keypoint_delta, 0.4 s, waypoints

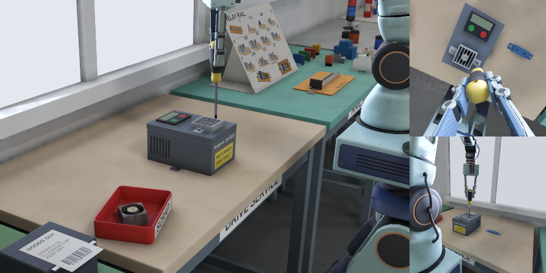R 39 320 1367, 1 100 -1, -21 1 98, 31. Base. Camera 593, 1 36 93, 100 -3 0

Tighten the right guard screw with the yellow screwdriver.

R501504502475501511521500493 B500500500
